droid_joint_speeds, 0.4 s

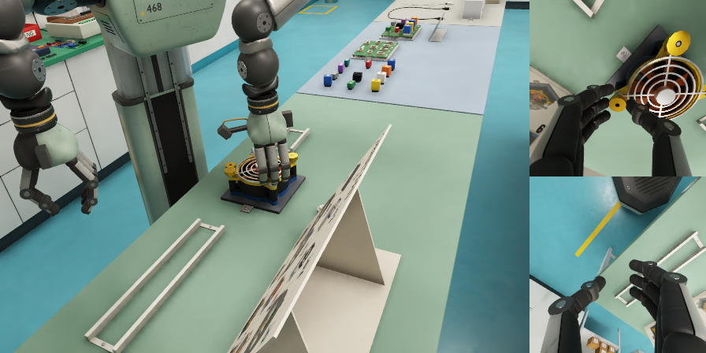R joints 121 80 -124 130 -84 2 66, 366 -385 162, -1 0 -100, 29 96 0, 35, tips 0 -27 145, 23 25 147, 0 25 147, -23 24 147. L joints 96 8 -110 102 -71 -1 156, 450 -8 89, 5 2 -100, -88 47 -3, 21, tips 0 20 145, 23 -14 146, 0 -19 147, -23 -17 147. Torso joints 758. Base. Camera 1059 -462 573, -68 49 -54, 62 78 -8

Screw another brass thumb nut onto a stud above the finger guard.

[0.00, 0.00, 0.00, 0.00, 0.00, 0.00, 0.00, 0.73, 0.000, 0.000, 0.000, 0.000, 0.000, 0.000, 0.000, 0.000, 0.000, 0.000, 0.000, 0.000, -0.07, -0.01, 0.04, -0.04, -0.06, -0.03, 0.39, 0.96, 0.000, -0.031, -0.011, 0.000, 0.014, -0.006, 0.000, 0.015, -0.006, 0.000, 0.016, -0.007, 0.000, 0.000, 0.000, 0.000]
